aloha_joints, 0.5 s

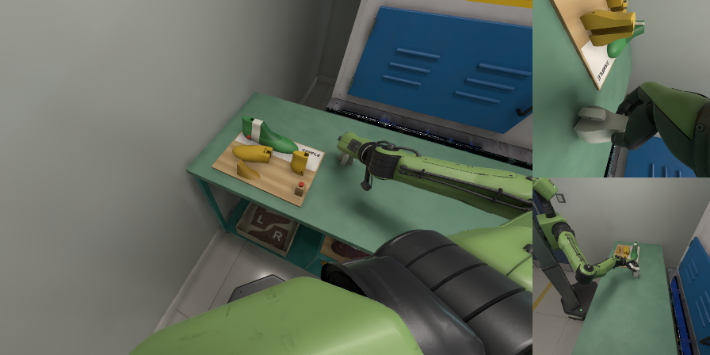R joints -28 79 118 -40 22, 474 -465 87, 42 -66 -63, 85 53 1, 25, tips 14 26 124, 24 68 125, 6 65 125, -10 43 56. Torso joints 645. Base. Camera 118 -23 599, 53 -18 -83, -31 -95 0
[-0.492, 1.385, 2.052, -0.694, 0.392, 0.26, 0.014, 0.026, 0.124, 0.024, 0.068, 0.125, 0.006, 0.065, 0.125, -0.010, 0.043, 0.056, 0.645, 0.000, 0.000, 0.000]

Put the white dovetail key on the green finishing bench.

[-0.484, 1.334, 2.021, -0.638, 0.326, 0.11, 0.018, 0.055, 0.114, 0.022, 0.052, 0.120, 0.006, 0.052, 0.119, -0.010, 0.043, 0.056, 0.645, 0.000, 0.000, 0.001]
